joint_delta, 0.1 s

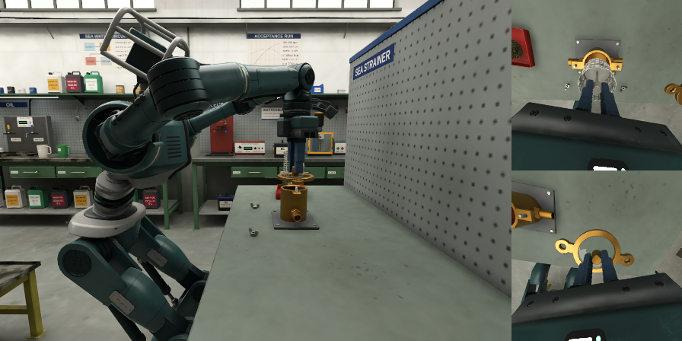R joints 114 48 -98 93 -74 99 -157, 476 -251 217, 0 -1 -100, 38 -92 1, 17. L joints 114 4 -97 63 -66 96 -133, 505 -16 244, 1 1 -100, -21 -98 -1, 15. Torso joints 266. Base. Camera 373 -905 315, 1 99 -16, 100 -1 0

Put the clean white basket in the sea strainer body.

R501500501500501502500492 L487505494515491484506492 B500500500
